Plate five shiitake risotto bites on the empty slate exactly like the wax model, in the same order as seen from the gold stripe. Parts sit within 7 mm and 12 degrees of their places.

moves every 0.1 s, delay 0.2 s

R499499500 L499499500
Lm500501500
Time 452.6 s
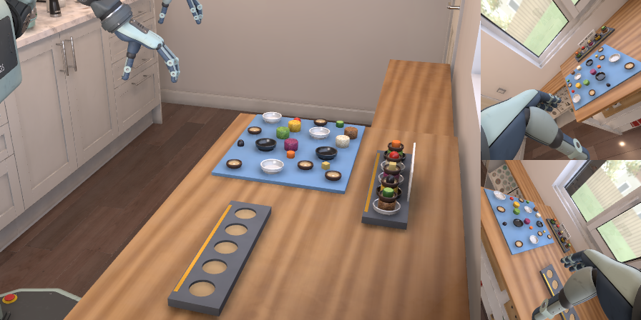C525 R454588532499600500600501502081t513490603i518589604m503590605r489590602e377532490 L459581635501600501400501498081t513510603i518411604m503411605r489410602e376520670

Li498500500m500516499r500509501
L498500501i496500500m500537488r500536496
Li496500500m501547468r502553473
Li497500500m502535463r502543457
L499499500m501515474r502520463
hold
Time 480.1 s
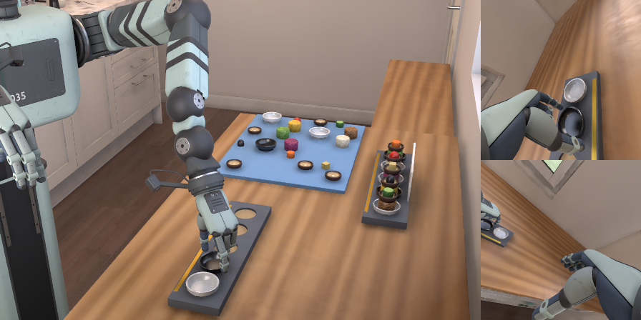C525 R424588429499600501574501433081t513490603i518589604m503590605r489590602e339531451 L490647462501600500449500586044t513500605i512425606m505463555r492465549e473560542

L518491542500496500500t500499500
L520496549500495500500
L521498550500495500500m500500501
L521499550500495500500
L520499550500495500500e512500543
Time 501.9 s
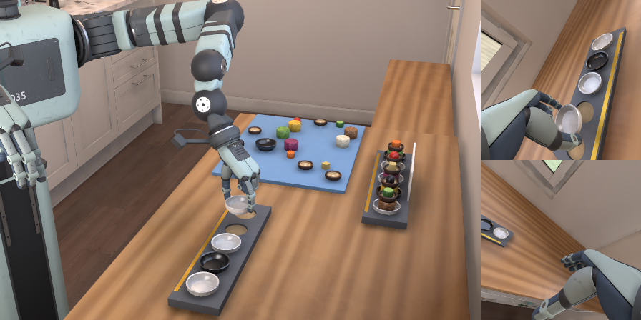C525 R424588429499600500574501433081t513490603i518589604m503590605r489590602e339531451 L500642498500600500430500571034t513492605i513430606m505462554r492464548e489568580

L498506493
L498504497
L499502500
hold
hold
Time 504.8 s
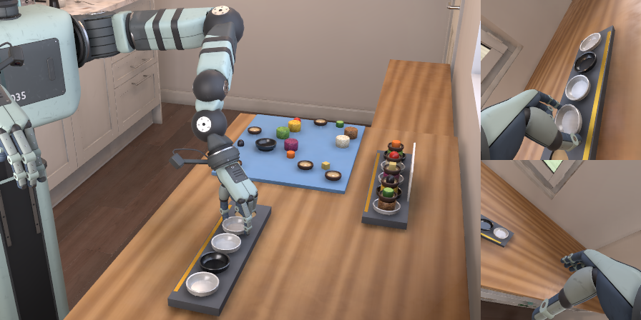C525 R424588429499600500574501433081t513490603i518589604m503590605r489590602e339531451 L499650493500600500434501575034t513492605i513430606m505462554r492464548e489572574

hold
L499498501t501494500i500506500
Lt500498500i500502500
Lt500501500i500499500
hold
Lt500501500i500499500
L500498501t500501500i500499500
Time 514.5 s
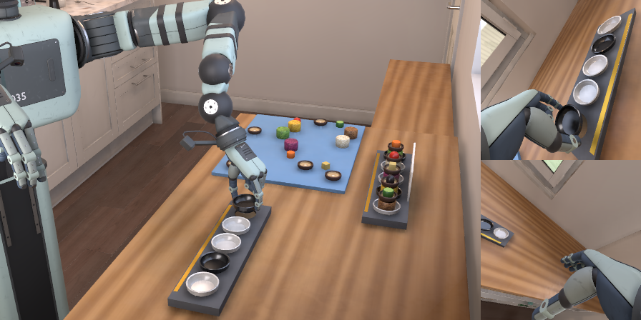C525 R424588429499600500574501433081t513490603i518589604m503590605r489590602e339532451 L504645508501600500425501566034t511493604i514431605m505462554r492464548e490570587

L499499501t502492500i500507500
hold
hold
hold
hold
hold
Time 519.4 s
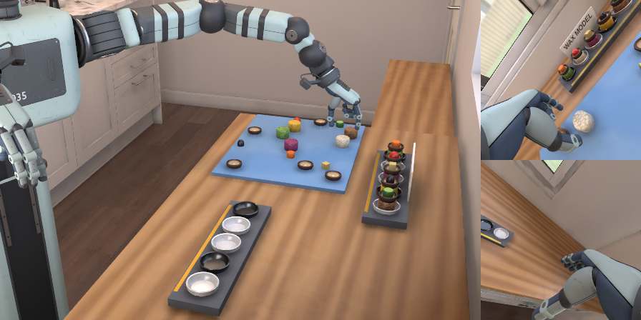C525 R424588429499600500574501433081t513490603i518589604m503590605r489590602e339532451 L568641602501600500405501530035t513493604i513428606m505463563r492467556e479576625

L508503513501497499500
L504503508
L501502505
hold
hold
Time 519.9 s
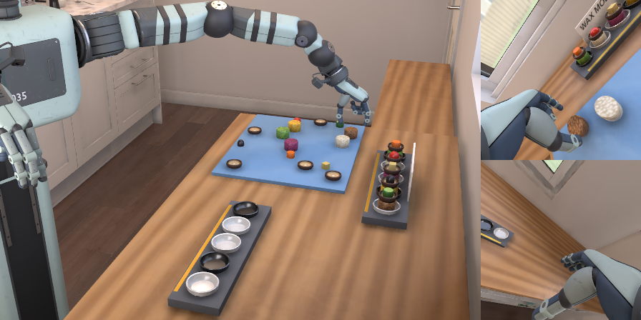C525 R424588429499600500574501433081t513490603i518589604m503590605r489590602e339532451 L575644612501600500403501523035t513493604i513428606m505463563r492467556e483578618

hold
hold
hold
L498498499
hold
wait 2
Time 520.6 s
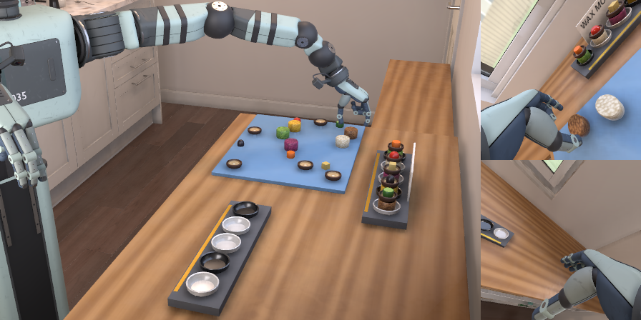C525 R424588429499600500574501433081t513490603i518589604m503590605r489590602e339532451 L575644612501600501403501523035t513493604i513428606m505463563r492467556e483578618

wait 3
L496504500t500497500i500503500
L494508500t500496500m500500499
L495509501t500495500i500504500m500500497r500500498
L497509501t500498500i500501500m500500499r500499500
L498507500t500496500i500504500m500500501
L498503500t500496500i500505500r500500501
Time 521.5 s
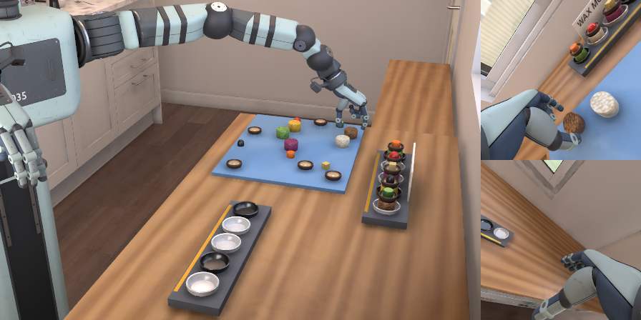C525 R424588429499600500574501433081t513490603i518589604m503590605r489590602e339532451 L574647612501600501403501523030t513490604i513431606m505463562r492467555e483579619

L498500500t500496500
Lt500496500i500506500
Lt500496500i500506500
Lt499496500i500506500
Lt499498499i500503499
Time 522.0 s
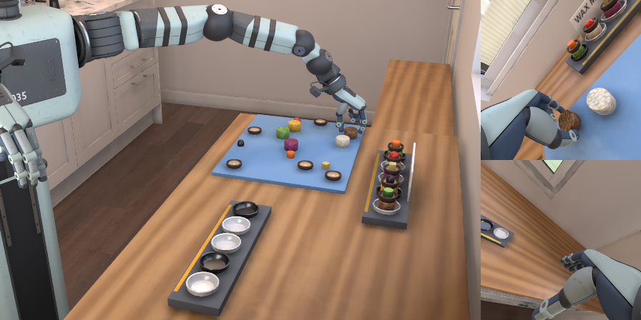C525 R424588429499600500574501433081t513490603i518589604m503590605r489590602e339532451 L574649612501600501403501523022t513485604i513437606m505463562r492466556e483580619

Lt500496499i501505499m500500498r500500498
Lt501494499i501506499m500500497
Lr500500497
L498497500i500505499m500500497
L498491500
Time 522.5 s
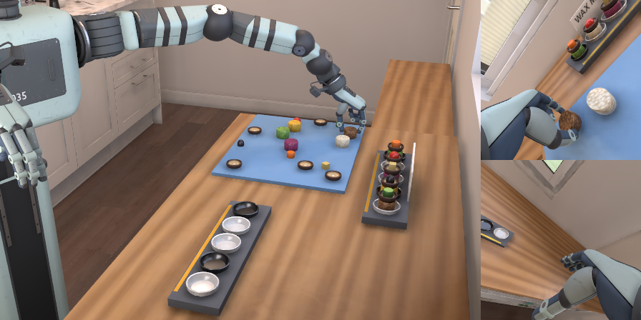C525 R424588429499600500574501433081t513490603i518589604m503590605r489590602e339532451 L574649612501600501403501523020t512484604i513440605m505463561r492466555e483580619

L498484498r500499499
L494477492500501500500
L489475483500502500500
L482480470500503500500e492495515
L476487459500504500500e493501513
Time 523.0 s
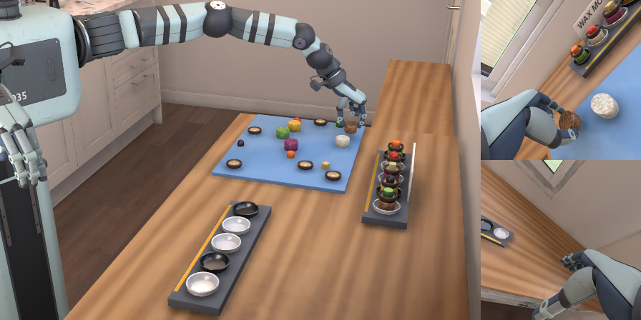C525 R424588429499600500574501433081t513490603i518589604m503590605r489590602e339532451 L573644611501600501403501523019t513483604i513441605m505463558r492466552e482577621

L473493454500505500500
L473497453500505501500
L473498453499505501500
L473498452499505500500
L473499453500505500500
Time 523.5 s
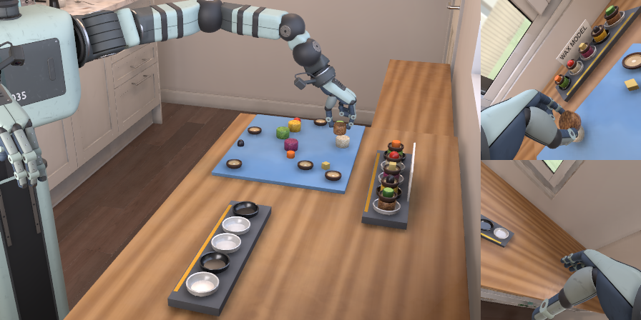C525 R424588429499600500574501433081t513490603i518589604m503590605r489590602e339532451 L562638590501600501405501531018t513483604i513441605m505463558r492465552e478576628

L473499454500505500500
L473499454500505500500
L473499454500505501500
L473499453499505501500
L473500453499505500500
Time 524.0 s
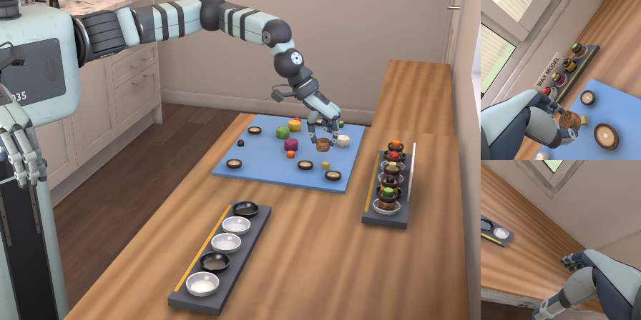C525 R424588429499600500574501433081t513490603i518589604m503590605r489590602e339532451 L548638564501600500408501539018t513482604i513441605m505463558r492465552e480574624

L473499454500505500500e512496472
L473499454500505500500
L473499453500505500500
L474499454500505500500
L473499454500505500500
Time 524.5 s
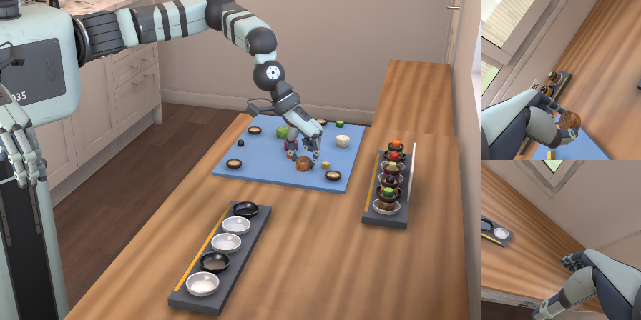C525 R424588429499600500574501433081t513490603i518589604m503590605r489590602e339532451 L534638538501600500412501548018t513482604i513441605m505463558r492465552e486571610

L473499454500505500500
L474499454499504500500e504499458
L474499454499504500500
L474499454500505500500
L474499454500505500500
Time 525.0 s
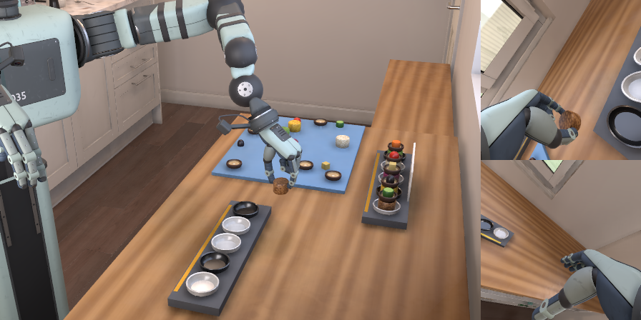C525 R424588429499600500574501433081t513490603i518589604m503590605r489590602e339531451 L520638512501600500417501555018t513482604i513441605m505463558r492465552e490568590

L473499454500505500500
L473499454500505500500e490504454
L474499454499505500500
L474499455499505500500
L474499455500505499500
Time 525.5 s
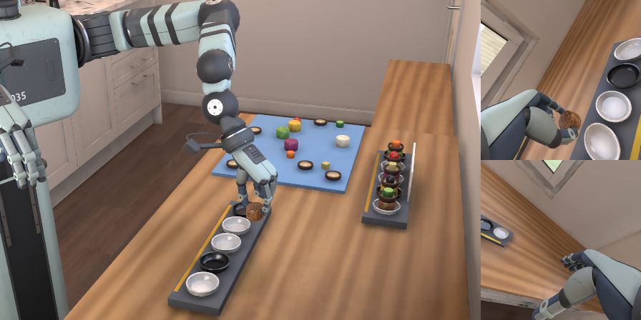C525 R424588429499600500574501433081t513490603i518589604m503590605r489590602e339532451 L506638486501600500422500563018t513482604i513441605m505463558r492465552e486567565

L474499455500505499500
L476500458499505500500
L479501462499504500500
L482503469500504500500
L485503475500505500500
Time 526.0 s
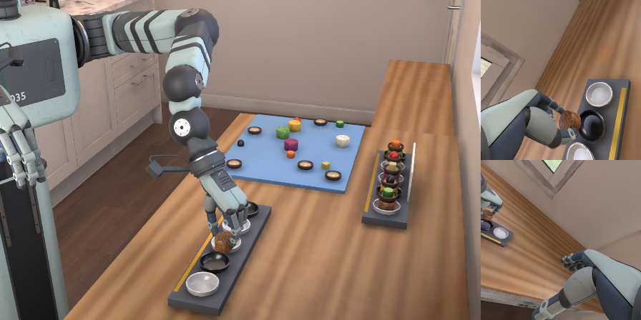C525 R424588429499600500574501433081t513490603i518589604m503590605r489590602e339532451 L493638461501600500428501570018t513482604i513441605m505463558r492465552e476568543

L489503482499504500500
L492504488499503500500
L495504493
L498502497
L499501500
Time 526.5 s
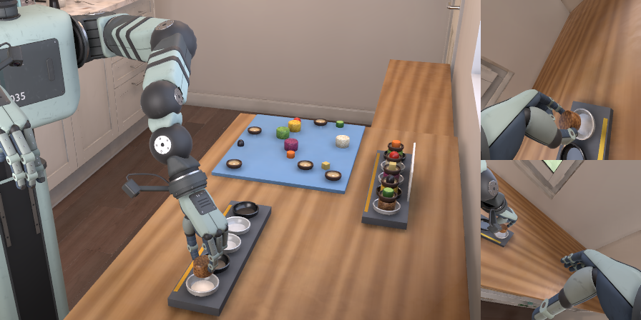C525 R424588429499600501574501433081t513490603i518589604m503590605r489590602e339532451 L486640447500600500434500575018t513482604i513441605m505463558r492465552e466571532

hold
hold
hold
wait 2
L501499503
L501499504
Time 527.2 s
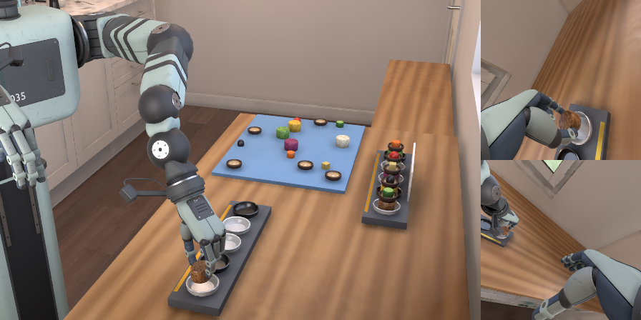C525 R424588429499600501574501433081t513490603i518589604m503590605r489590602e339532451 L485641446501600500434501575018t513482604i513441605m505463558r492465552e465572530

L501499503
hold
hold
hold
hold
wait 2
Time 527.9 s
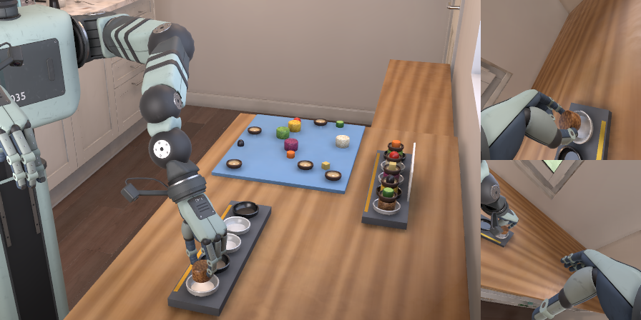C525 R424588429499600501574501433081t513490603i518589604m503590605r489590602e339532451 L486641447501600500434501575018t513482604i513441605m505463558r492465552e465572531

L499503503e501507500
L498507504
L498510504
L500508502
L500506502
L499504502t501497500i500503500
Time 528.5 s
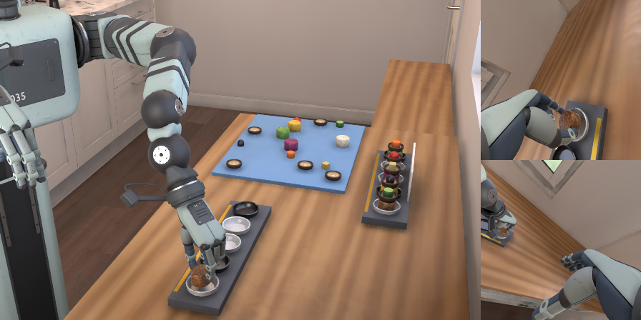C525 R424588429499600501574501433081t513490603i518589604m503590605r489590602e339532451 L485645447501600500434501575018t513482604i513441605m505463558r492465552e466574531

L499503502t500499500i500501500
Lt500501500i500499500
hold
Lt500501500i500499500
Lt500501500i500499500
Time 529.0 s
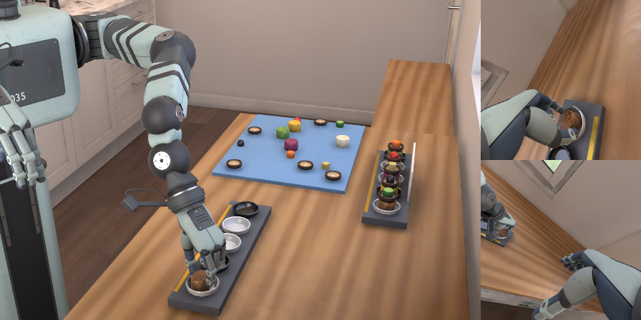C525 R424588429499600501574501433081t513490603i518589604m503590605r489590602e339532451 L485647447501600500434501575019t513483604i513440605m505463558r492465552e466576531

Lt500503500i500497500
Lt500506500i500493500m500500501r500500501
Lm500500503r500501502
Lt500503500m500500504r500501503
L500498502
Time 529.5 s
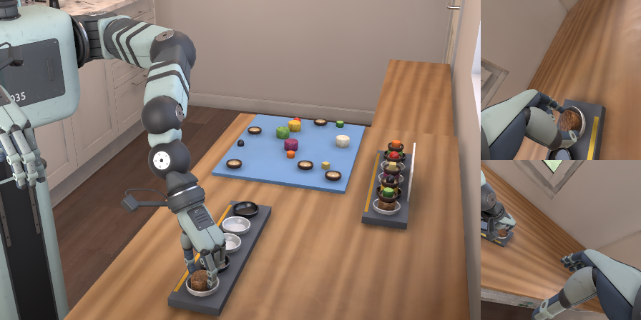C525 R424588429499600501574501433081t513490603i518589604m503590605r489590602e339532451 L485647447501600500434501575026t513488604i513435605m505463558r492465552e466576531

L500494502r500500502
L500488503
L502483509500499500500
L505481518t500501500i500498500
L509486532500498500500t500504500i500496500
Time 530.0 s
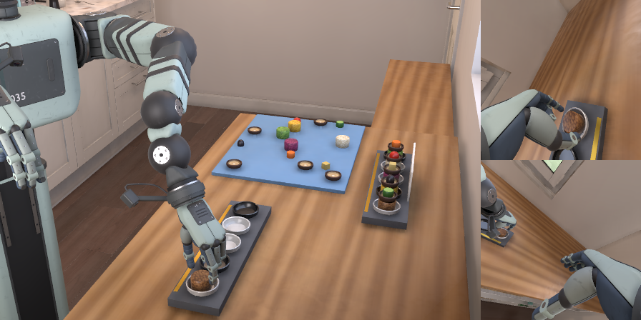C525 R424588429499600501574501433081t513490603i518589604m503590605r489590602e339532451 L485644447501600500434501575029t513489604i513432605m505463562r492466555e466574531

L513492544500497500500
L515496550500497500500e529496540
L515498551500497500500t500501500
L515500552501497500500
L514499551501497500500
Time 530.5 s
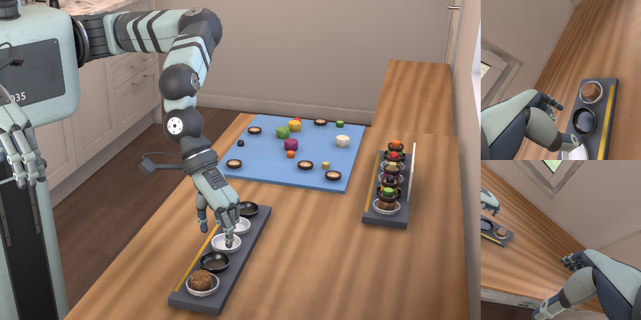C525 R424588429499600501574501433081t513490603i518589604m503590605r489590602e339532451 L491638468501600499430501572035t513493604i512429605m505463562r492466555e478568547

L515499552500497500500
L515499552500497501500
L515499552500497501500e510504549
L514500551500498500500
L515500552501498500500
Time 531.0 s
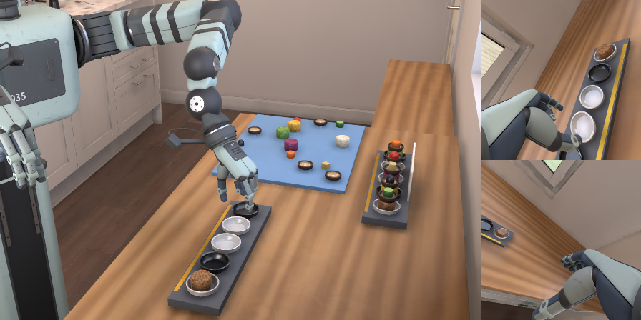C525 R424588429499600501574501433081t513490603i518589604m503590605r489590602e339532451 L500638496501600499426501568035t513493604i512428605m505463562r492466555e488566573

L515499551501497500500
L515499550500497500500
L514499550500497500500
L514499551500497500500
L515499551500497500500
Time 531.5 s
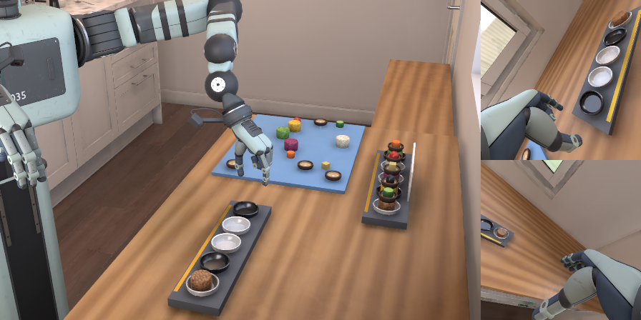C525 R424588429499600501574501433081t513490603i518589604m503590605r489590602e339531451 L508638524501600499423501564035t513493604i512428605m505463562r492466555e488568601

L515499551500497500500
L515499551501497500500
L515499550501497500500
L515499550500497500500
L515499550500497500500
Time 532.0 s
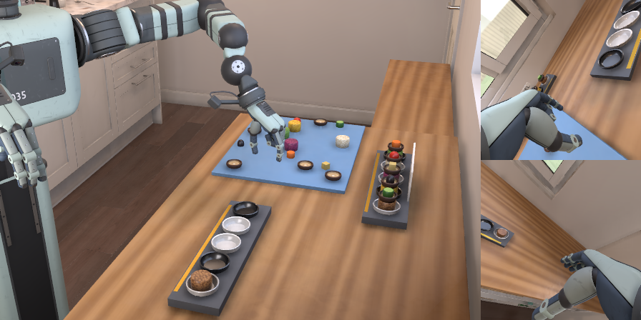C525 R424588429499600500574501433081t513490603i518589604m503590605r489590602e339531451 L516638552501600500420501560035t513493604i512428605m505463562r492466555e478575628

L514499551500497500500
L514499550500497500500
L515499551501497500500e478511517
L515499550501497499500e480507514
L514499550500497499500
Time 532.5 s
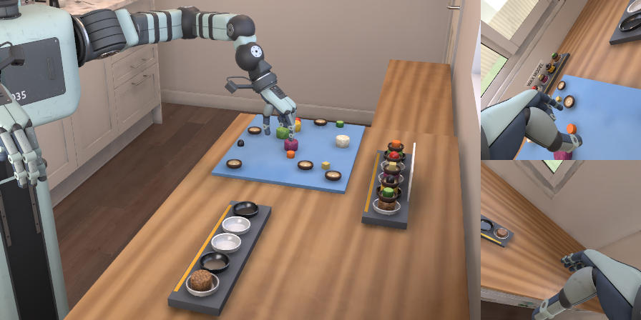C525 R424588429499600500574501433081t513490603i518589604m503590605r489590602e339531451 L524638579500600499416501555035t513493604i512428605m505463562r492466555e462585644

L515499551500497500500
L515500550501497500500
L513502546501497500500
L511503542500497500500
L510504535500497499500
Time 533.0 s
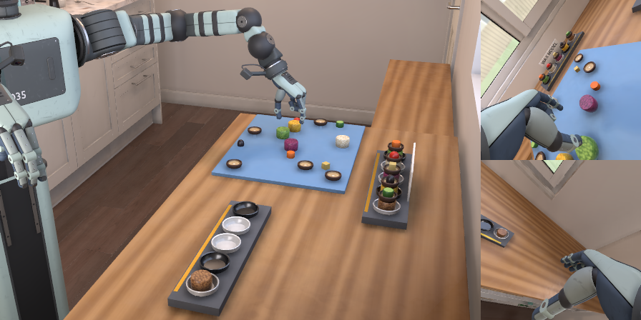C525 R424588429499600500574501433081t513490603i518589604m503590605r489590602e339531451 L533639607501600500414500551035t513493604i512428605m505463562r492466555e453589650

L508506528501497499500
L505507520501498500500
L503507514500498500500
L501506508
L499504504
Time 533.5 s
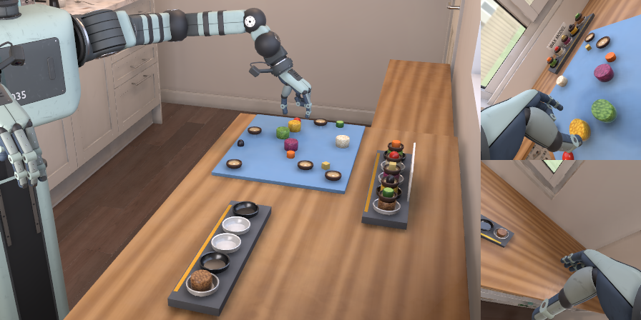C525 R424588429499600500574501433081t513490603i518589604m503590605r489590602e339531450 L537642623501600500411500546035t513493604i512428605m505463562r492466555e452589651

L499501502
hold
hold
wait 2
L498499499
L498499498
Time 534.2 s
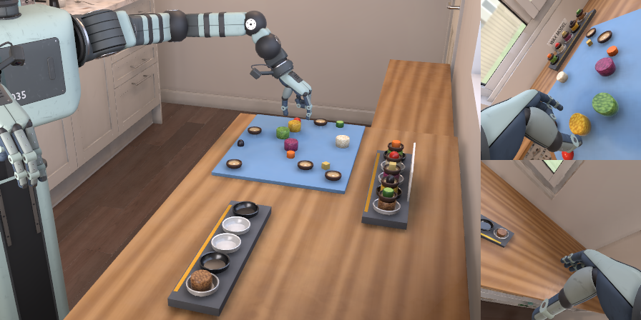C525 R424588429499600500574501433081t513490603i518589604m503590605r489590602e339531450 L538644625501600500411501546035t513493604i512428605m505463562r492466555e452589651

L498498498
hold
hold
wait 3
L496505500t500497500i500503500
L494510501t500495500i500504500
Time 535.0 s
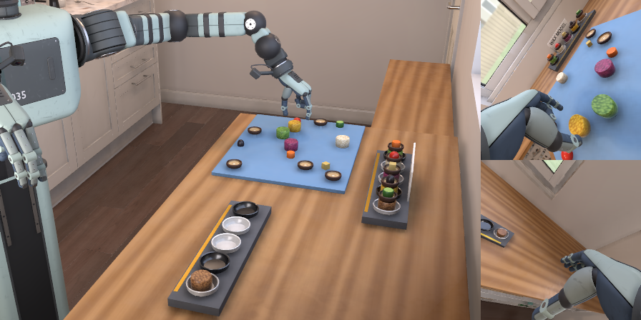C525 R424588429499600500574501433081t513490603i518589604m503590605r489590602e339531450 L538644624501600500411501546035t513493604i512428605m505463562r492466555e452589651

L495511501t500498500i500501500
L498509500t500497500i500502500
L499506500t500496500i500505500
L499503500
L499501500t500496500i500505500
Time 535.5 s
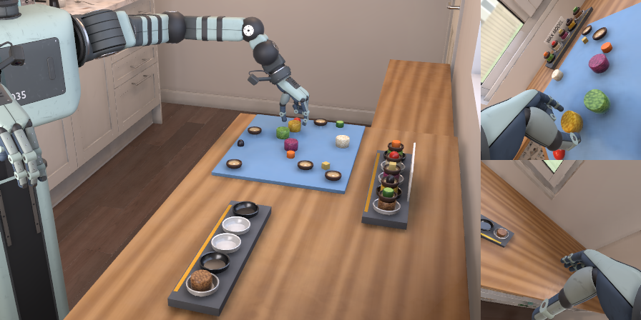C525 R424588429499600500574501433081t513490603i518589604m503590605r489590602e339531450 L536648624501600500411501546030t513490604i513431605m505463562r492466555e450590651

Lt500496500i500505500
Lt500496500i500506500
Lt500496500i500506500
Lt500498500i501503500
Lt500496500i501504499m500500498r500500498
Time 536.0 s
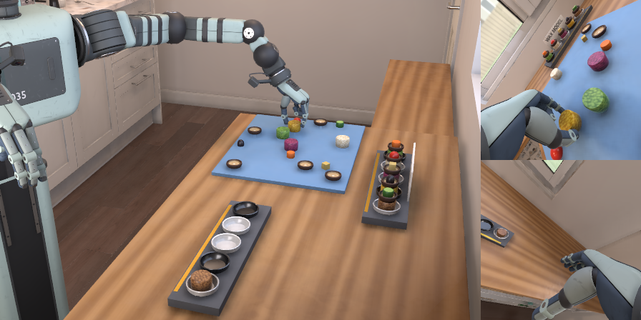C525 R424588429499600500574501433081t513490603i518589604m503590605r489590602e339531450 L537650624501600500411501546021t513485604i513438606m505463562r492466555e450590651

Lt500494499i501506499
Lm500500497r500500497
L498498500i500505499
L498491500
L498483499m500500499r500499499
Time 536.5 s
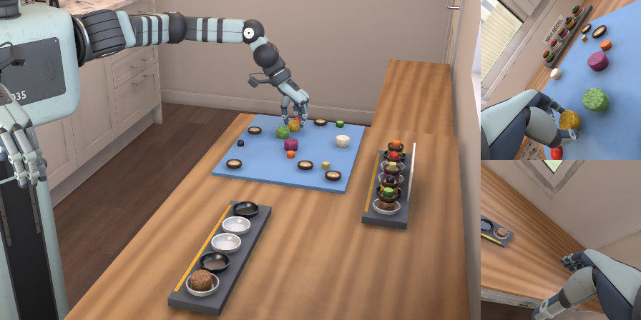C525 R424588429499600500574501433081t513490603i518589604m503590605r489590602e339531450 L537650624501600500411501546019t513483604i513440606m505463560r492466553e450590651

L497475493
L495470485500501500500
L490474469500502500500
L486481455500503500500
L483489449500503500500
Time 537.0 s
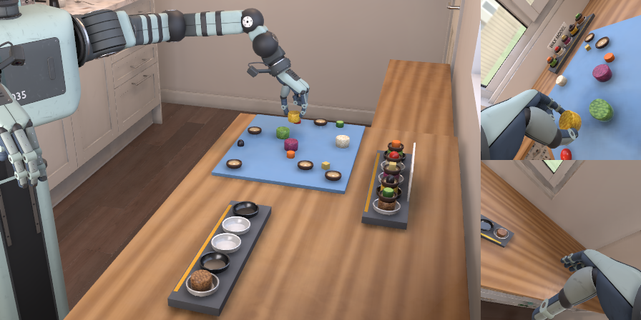C525 R424588429499600500574501433081t513490603i518589604m503590605r489590602e339531450 L536640621501600500411501546018t513483604i513441605m505463558r492465551e451589651

L483495447500503500500
L483498446500503500500
L483499447500502500500
L483499447499502500500
L482500447499503500500
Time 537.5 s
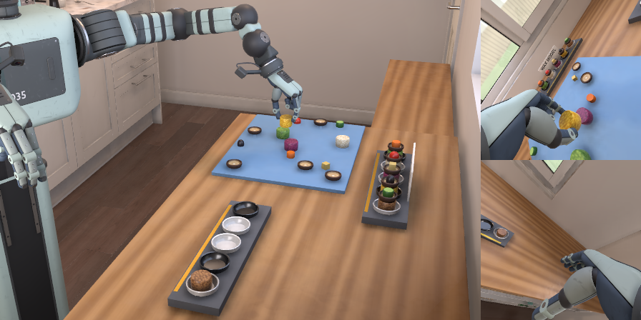C525 R424588429499600500574501433081t513490603i518589604m503590605r489590602e339531451 L528635594501600500414501551018t513483604i513441605m505463558r492465551e455587649

L482500448500503500500
L483499448500503500500
L483499447500503501500
L482499447500503501500
L482499447499503500500
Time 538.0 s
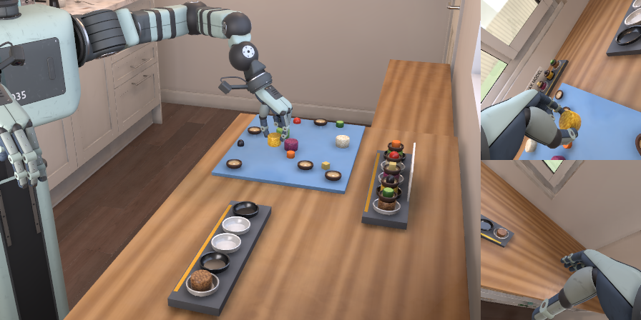C525 R424588429499600500574501433081t513490603i518589604m503590605r489590602e339531451 L520635565501600500416501555018t513482604i513441605m505463558r492465551e469580638

L483499447
L483499448500502500500e524486449
L483499447500503500500
L483499447500503500500
L483499448500503500500
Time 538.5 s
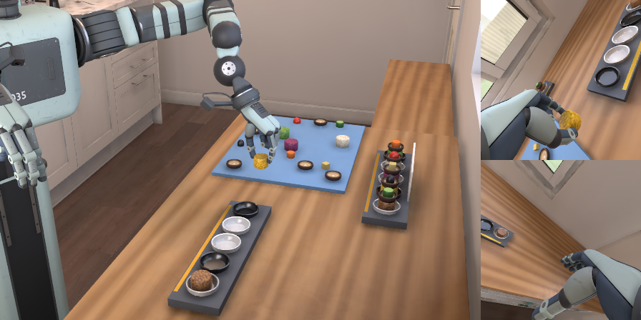C525 R424588429499600500574501433081t513490603i518589604m503590605r489590602e339532451 L511635536501600500419501559018t513482604i513441605m505463558r492465551e484571615

L483499448500503500500
L483499448500503499500t501496499m500500499r500500499e502497444
L483499447499503499500
L483500448499502500500
L484500448500502500500
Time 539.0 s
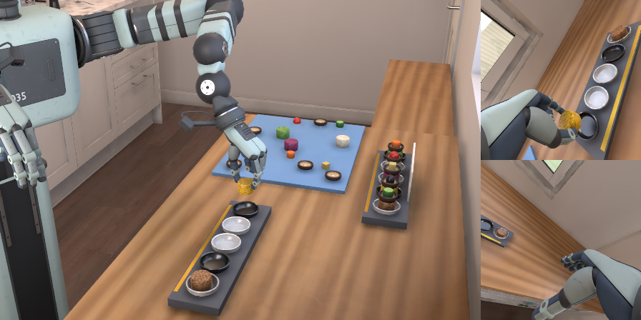C525 R424588429499600500574501433081t513490603i518589604m503590605r489590602e339532451 L503635506501600500422500563018t513482604i513441605m505463558r492465551e489565585

L484500449500503500500
L485501452499503500500
L486503457499503500500e484509459
L488506465
L491507472499502499500
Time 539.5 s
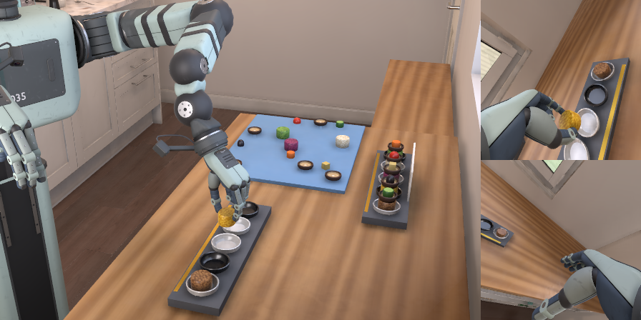C525 R424588429499600500574501433081t513490603i518589604m503590605r489590602e339532451 L494636477500600500426500567017t513482604i513441605m505463557r492465551e483565557

L494507480499503499500
L495508487
L497507494
L499504498500500500500
L500502500
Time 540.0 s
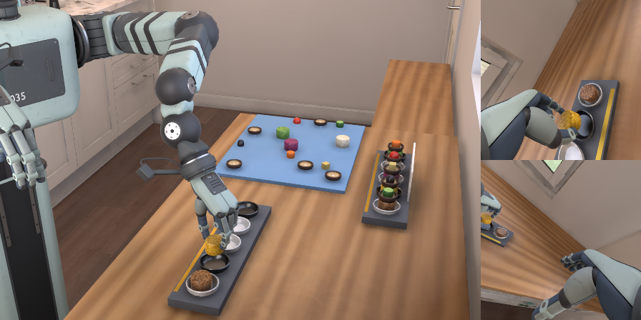C525 R424588429499600501574501433081t513490603i518589604m503590605r489590602e339532451 L490640462501600500428501570017t513482604i513441605m505463557r492465551e476569544

hold
hold
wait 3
L500499503
hold
L501499503
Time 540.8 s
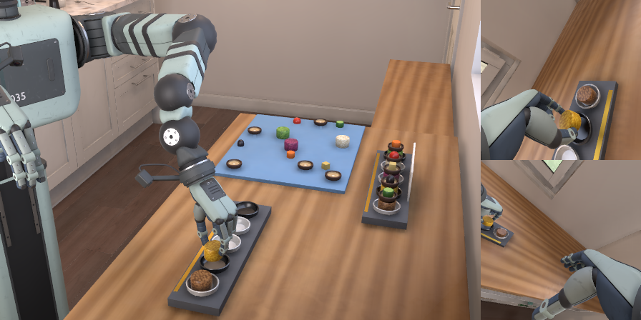C525 R424588429499600501574501433081t513490603i518589604m503590605r489590602e339532451 L490641461501600500428501570017t513482604i513441605m505463557r492465551e476570543

hold
hold
hold
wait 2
L498503503
L497507504
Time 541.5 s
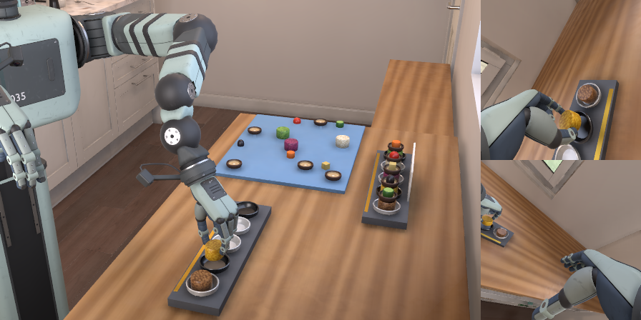C525 R424588429499600501574501433081t513490603i518589604m503590605r489590602e339532451 L490641462501600500428501570017t513482604i513441605m505463557r492465551e476570543

L498509503
L499508502
L500506501
L500504501t500497500i500503499
L499503502t500499500i500501500
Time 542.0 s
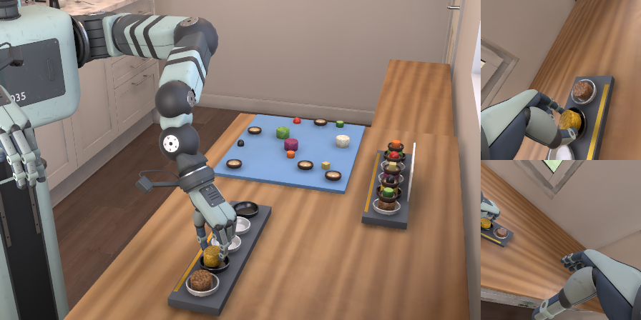C525 R424588429499600501574501433081t513490603i518589604m503590605r489590602e339532451 L489645463501600500428501570017t513482604i513441605m505463557r492465551e476572543

Lt500501500i500499500
L500500502
Lt500501500i500499500
Lt500501500i500499500
Lt500503500i500497500
